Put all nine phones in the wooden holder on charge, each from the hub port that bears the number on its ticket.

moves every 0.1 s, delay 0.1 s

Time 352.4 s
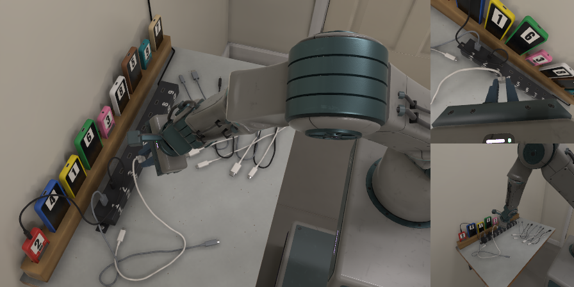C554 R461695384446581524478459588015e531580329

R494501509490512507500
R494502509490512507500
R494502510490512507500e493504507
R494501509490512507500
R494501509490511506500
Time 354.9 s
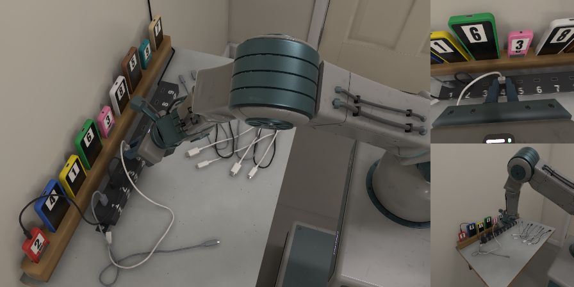C554 R451706396436573521530499595015e517592341

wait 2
R500503501
hold
R500504501
R500505500
R500506500
R500506500
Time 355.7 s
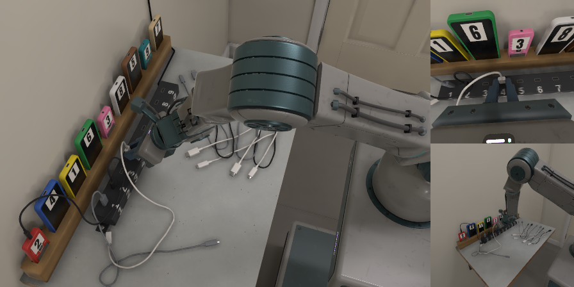C554 R451706396435573521530499595015e517593340

R500506500
R500507500
R500508500
hold
R501505501
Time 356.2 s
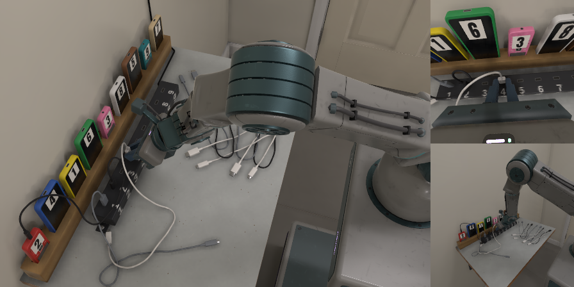C554 R451708396435573521530499595015e516594340

hold
hold
R500505501500501499500
hold
hold
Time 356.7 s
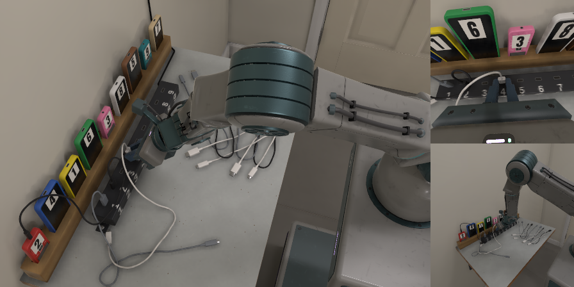C554 R451708396435573521530499595015e516594340

R500503500
R500502500
R500501500
R500500501
hold
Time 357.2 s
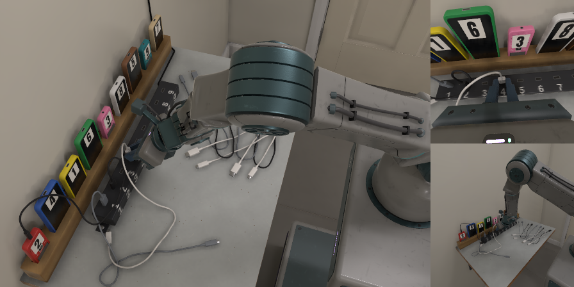C554 R451708396435573522531499595015e516594340

hold
hold
hold
hold
R500499500
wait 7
R500500500500500500515
R500500500500500500510
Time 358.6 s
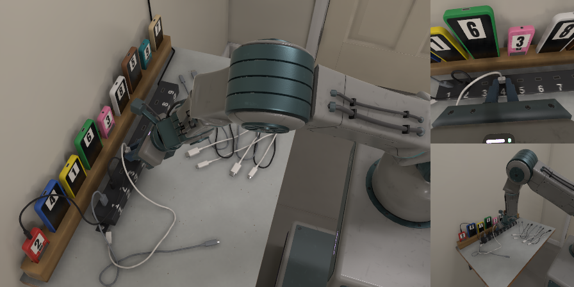C554 R451708396436574521531499595017e516593340

hold
hold
hold
hold
R507498499
R514494497500500500504
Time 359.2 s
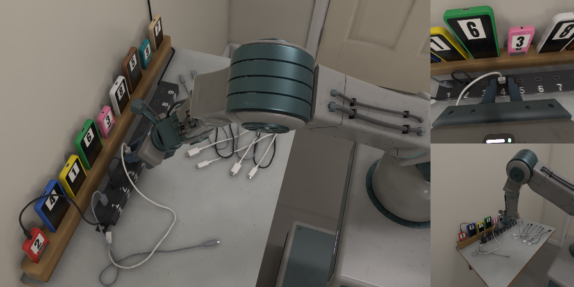C554 R451708396436574521531499595025e516593340

R521488494
R525484492e515483491
R526481492
R525479492
R522480494
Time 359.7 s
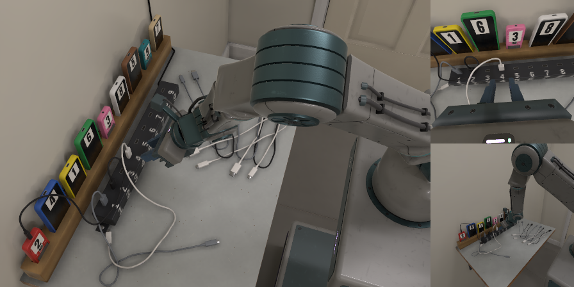C554 R463700392436574521531499595029e523585337

R518483495
R513488496
R509492497
hold
hold
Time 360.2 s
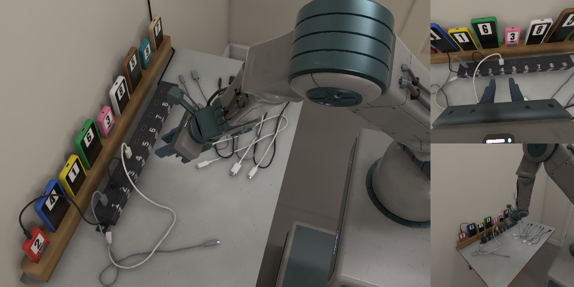C554 R471692390436574521531499595029e532576336

hold
hold
R500499497502498498500
R499499493504495496500
R499498489505492494500
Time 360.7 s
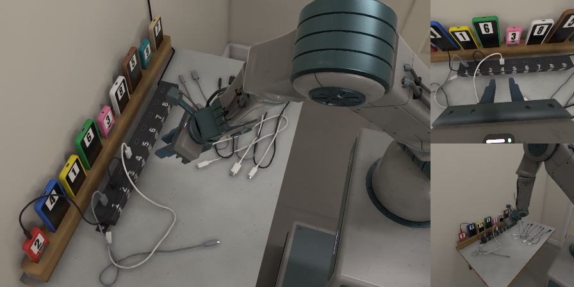C554 R471692389437575521528496596029e533575336

R498497487507490491503
R498497486508489490500
R498498485508489491496
R497497485508489491500
R498497485508490490500
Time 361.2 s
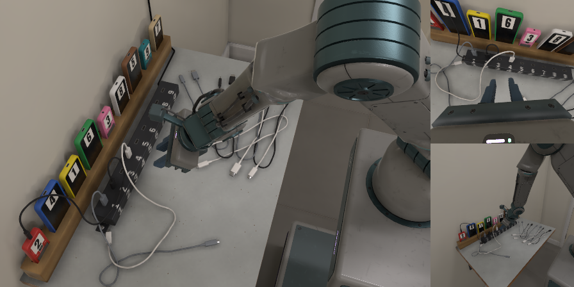C554 R470691381445581521508480598027e538572335

R498497486508490490500
R498498486508489491500
R497498487508489491500
R497498487508489490503
R497497488508489491500e502493534
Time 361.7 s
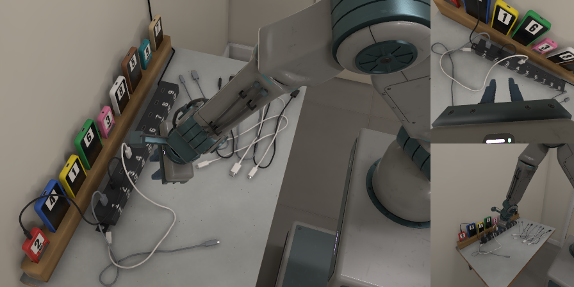C554 R468690374456587524484466593029e542568341

R498496488507490491495
R498495487507490491500
R498496486508489490500
R498498485508489490500
R498498486507489491500
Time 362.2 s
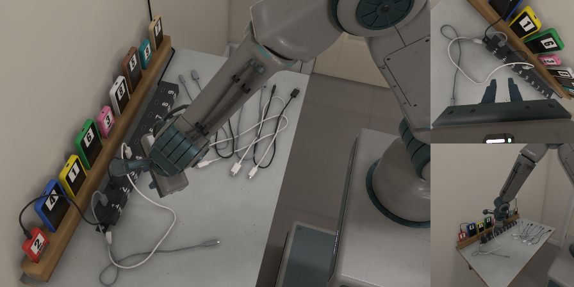C554 R467687367467590529459458581025e541566354

R497498488507489491500
R496499489508489491503
R494502490508489490500
R493505491508490490500
R491507494508490491500
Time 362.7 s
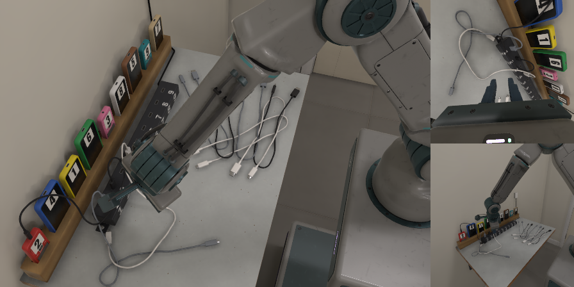C554 R464687360476590536436457564025e537569354

R491507494508489491503
R491508495508489491496
R491508495508489491495
R491508495508489491500
R491507495508489491500
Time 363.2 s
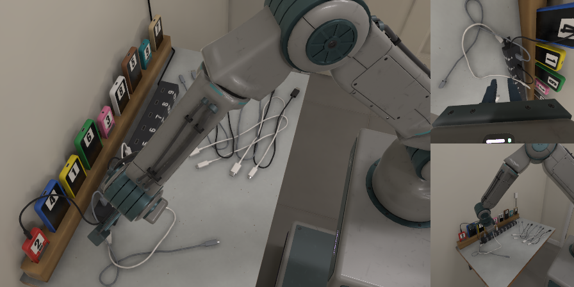C554 R459692357483587546418462542023e528577351

R491507495508489491500
R490507495508490491500
R490507494508490491500
R490508494508489491500
R490508494508489491500
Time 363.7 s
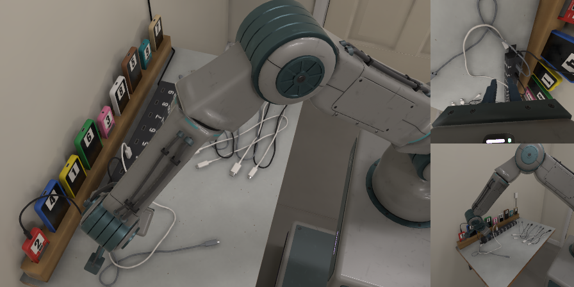C554 R454696354488582556406473520023e520586347

R490507494508489491500
R490507494508489491500
R491507494508489491500
R490508495508490491500
R490509495508490492500
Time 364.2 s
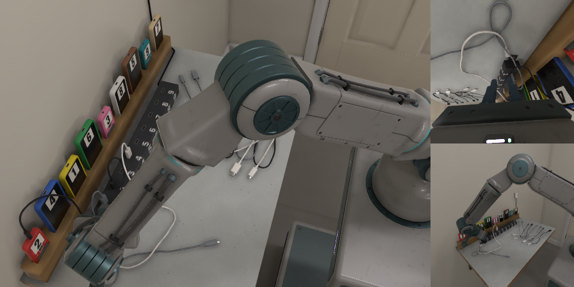C554 R449700351490575565401489496023e514596342

R491513496506492494500
R494516497504495496500
R497515499502497498500
R499512500
R500506501
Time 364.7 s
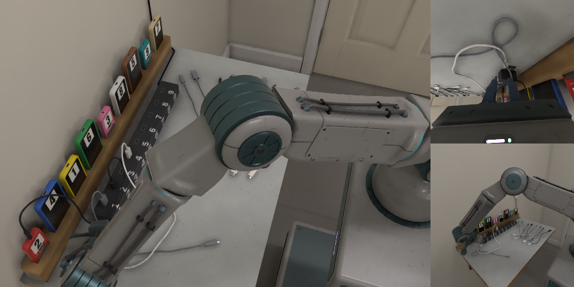C554 R445707349489570570401499485023e510606337

R500502501500500500500
hold
hold
R497499498500498500496
R492499495500496500492
R486500492500495500500
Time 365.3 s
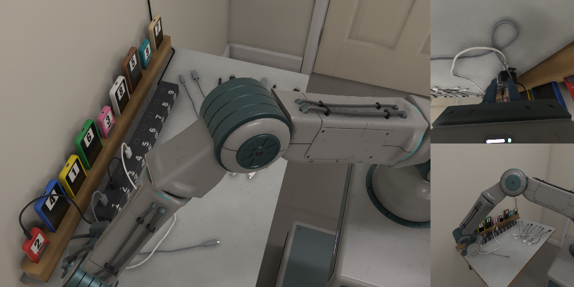C554 R445708349488570570401499484019e509607337

R482501492500493500500
R481505496500491500500
R483509500500491500500
R488512504500493500500
R495512507500497500500
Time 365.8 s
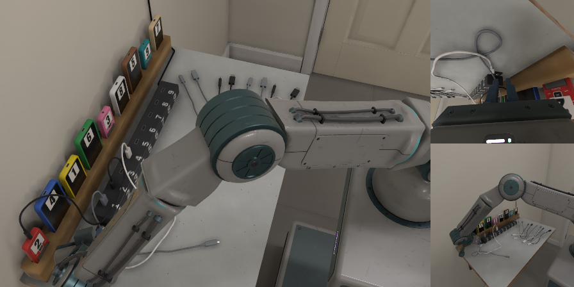C554 R436710346479570568404499471015e508612336

R506509507500504500500
R513505505500509500505
R517502502500511500500
R517501500500510500500
R513500499500508500500
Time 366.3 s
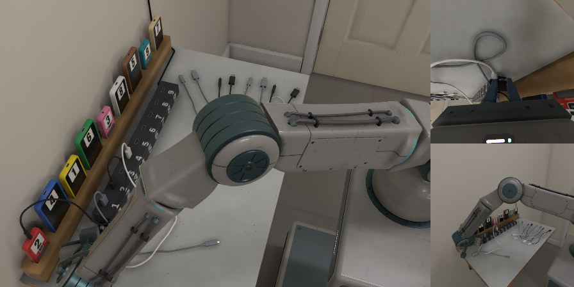C554 R439714349485570569402499479020e507614336

R508500499500506500500
R504500499
R502500500500501500503
R501500500500500500503
R500500500500500500503
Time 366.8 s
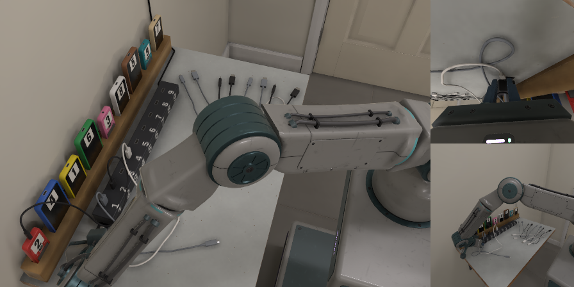C554 R443714349491570571401499488020e507614336

R500500500500500500503
R500500500500500500495
hold
hold
hold
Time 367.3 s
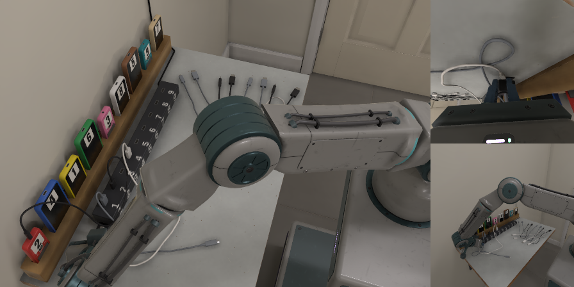C554 R443714349491570571401499488018e507614336

R500500500500496500500
R499501500500492500500
R499501500500490500505
R499502500499491500500
R500501500499494500500
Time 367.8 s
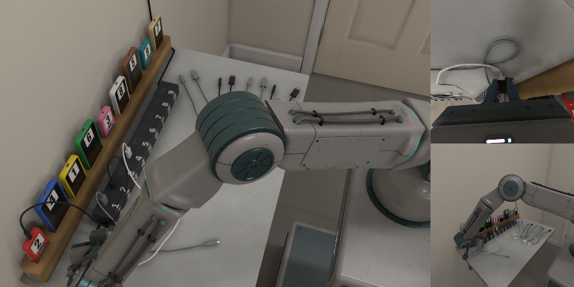C554 R443715348483570569403499476023e508612335

R500500500500498500497
hold
hold
hold
hold
R500502501500500500496
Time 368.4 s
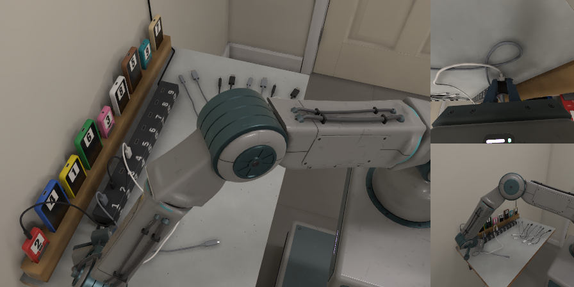C554 R443715348481571568404499473020e508610335

R500504501
R500503501
R500502500
hold
hold
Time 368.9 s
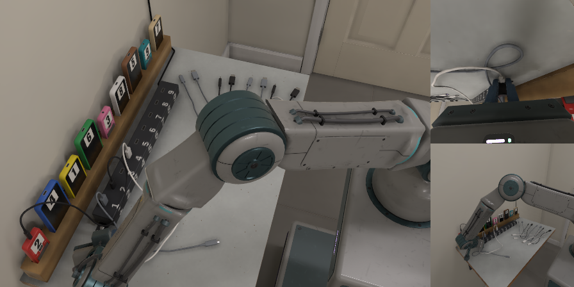C554 R443717349481570568404499473016e508611335

hold
R500500500500500500484
hold
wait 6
R503492495499501501500
R504484490499502502500
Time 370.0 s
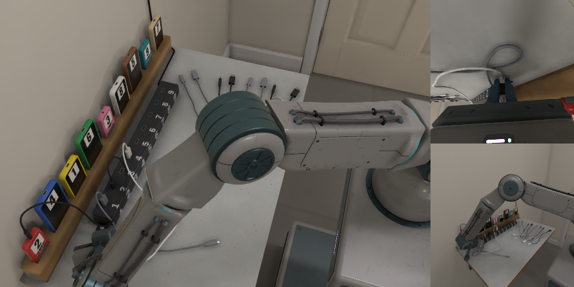C554 R443717348481570568404499473011e508611335

R505475484498503503500
R505472482496505503500
R505474485494507505500
R504479491493509507500
R503482494492511509500
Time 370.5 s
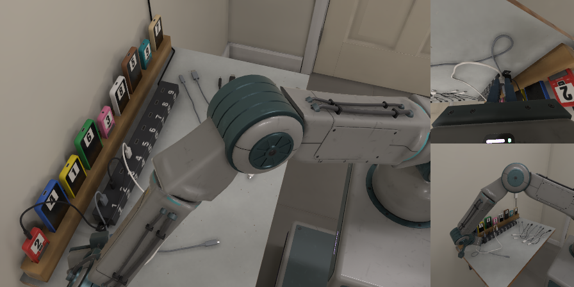C554 R445704341481573565402492481011e513602334

R503484495491511509500
R503485495491511509500
R503485496491511509500
R503485495491511509500
R502484496491511509500
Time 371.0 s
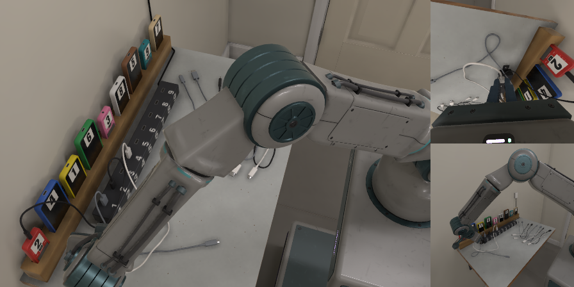C554 R447696338480580557404474504011e518592337

R502485496491511509500
R502486497491511508500
R501487498491511508500
R499489500491511509500
R497491502492511509500
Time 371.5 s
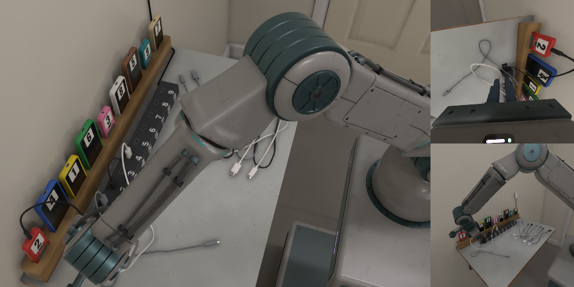C554 R448688336477585547413461529011e523584341

R497493503491511509500
R496492504491511509500
R497492504491511509500e507491509
R496492504491511509500
R497492504491511509500
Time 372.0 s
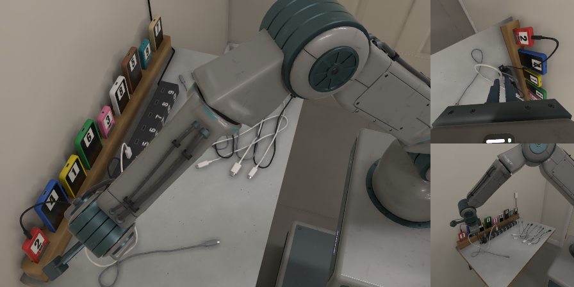C554 R446683338471588538429454553011e527579344

R497491504491511509500
R497491504491511509500
R496491505492511509500
R495492505492511509500
R496492504491511509500
